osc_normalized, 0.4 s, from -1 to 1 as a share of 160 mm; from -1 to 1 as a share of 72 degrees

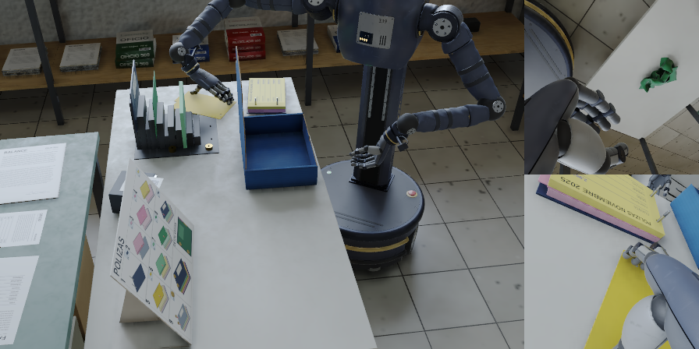R 320 -556 797, -5 2 -100, -4 100 2, 96, tips 15 -37 106, 22 130 107, 4 131 108, -13 131 105, -31 125 83. L 389 42 737, 33 -92 -21, 7 -20 98, 24, tips 15 -28 124, 21 -66 125, 4 -66 125, -12 -67 122, -28 -69 109. Base. Camera 2092 493 2046, -71 -34 -62, -42 91 -2

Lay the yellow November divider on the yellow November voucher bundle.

[-0.229, -0.107, -0.002, -0.003, 0.003, -0.045, -1.00, 0.000, 0.000, 0.000, 0.000, 0.000, 0.000, 0.000, 0.000, 0.000, 0.000, 0.000, 0.000, 0.000, 0.000, 0.000, 0.000, 0.000, 0.000, 0.000, 0.000, 0.000, 0.50, 0.000, 0.000, 0.000, 0.000, 0.000, 0.000, 0.000, 0.000, 0.000, 0.000, 0.000, 0.000, 0.000, 0.000, 0.000, 0.000, 0.000, 0.000]
